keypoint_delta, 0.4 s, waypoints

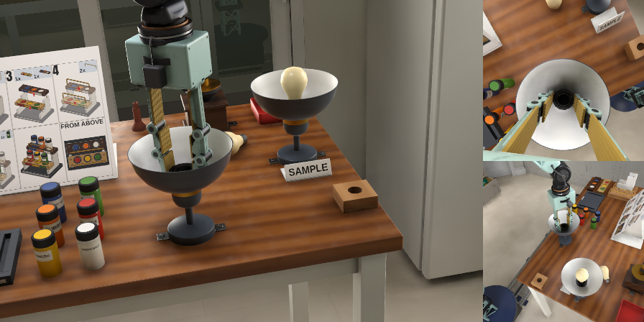R -148 556 1106, 0 100 0, 91 0 -42, 53. Camera 703, -3 45 89, 100 7 0

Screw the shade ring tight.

R500499500537501528462501472
